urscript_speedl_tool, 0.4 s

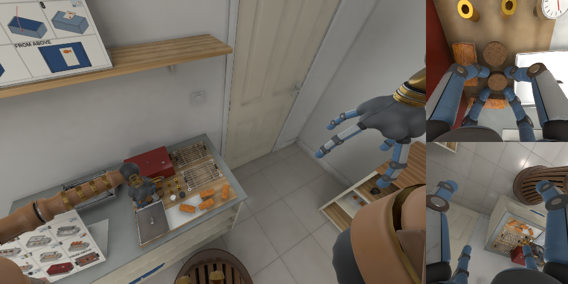R 436 377 300, 0 100 0, -99 0 -12, 195, tips 0 -110 179, 109 0 179, 0 109 179, -109 0 179. L -368 879 353, 0 100 0, 93 0 -38, 51, tips 0 35 179, 35 0 179, 0 -35 179, -35 0 179. Base. Camera 906, 0 75 66, 100 0 0

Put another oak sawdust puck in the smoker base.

speedl(in_tool([0.000, 0.000, 0.000, 0.00, 0.00, 0.00]), a=5) # right
rq_move(0) # right
set_thumb([0.000, 0.000, 0.000]) # right
set_index([0.000, 0.000, 0.000]) # right
set_middle([0.000, 0.000, 0.000]) # right
set_ring([0.000, 0.000, 0.000]) # right
speedl(in_tool([0.000, 0.000, 0.000, 0.00, 0.00, 0.00]), a=5) # left
rq_move(195) # left
set_thumb([0.000, -0.008, 0.001]) # left
set_index([-0.007, -0.001, -0.001]) # left
set_middle([0.000, 0.011, 0.001]) # left
set_ring([0.008, 0.000, 0.000]) # left
set_base([0.000, 0.000, 0.000])
